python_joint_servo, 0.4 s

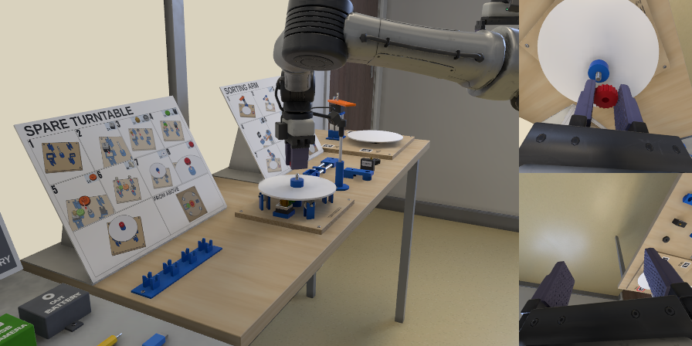R joints 115 -3 -94 63 -66 97 -113, 533 101 1175, 0 0 -100, 0 100 0, 94. L joints 45 107 -66 107 97 -69 109, 295 622 924, 0 0 -100, -95 -30 0, 28. Torso joints 287. Base. Camera -776 643 1217, 96 6 -29, 6 -100 -1
right.servo_j([2.000, -0.052, -1.637, 1.105, -1.147, 1.685, -1.974])
right.gripper.move(0.094)
left.servo_j([0.793, 1.872, -1.147, 1.873, 1.685, -1.198, 1.908])
left.gripper.move(0.028)
torso.move(0.287)
base.move(0.000, 0.000, 0.000)

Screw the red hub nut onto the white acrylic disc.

left.servo_j([0.782, 1.827, -1.134, 1.849, 1.662, -1.205, 1.951])
left.gripper.move(0.015)
